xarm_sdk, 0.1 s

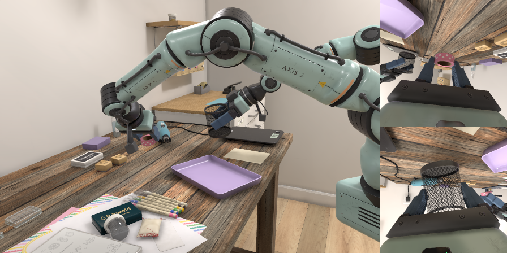R 489 287 116, 40 69 -60, -90 40 -15, 82. L 394 545 118, 66 -41 -63, 51 86 -4, 44. Camera -469 685 387, 92 -29 -27, -31 -95 -3
right.set_servo_cartesian([489.5, 286.6, 115.6, -165.9, 51.5, -102.7])
right.set_gripper_position(741)
left.set_servo_cartesian([394.3, 544.8, 117.8, -176.8, 50.7, 152.1])
left.set_gripper_position(397)

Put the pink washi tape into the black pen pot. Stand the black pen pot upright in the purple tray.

right.set_servo_cartesian([464.5, 297.2, 123.9, -158.1, 42.3, -91.2])
right.set_gripper_position(650)
left.set_servo_cartesian([377.9, 505.0, 147.7, -172.8, 61.1, 150.1])
left.set_gripper_position(307)
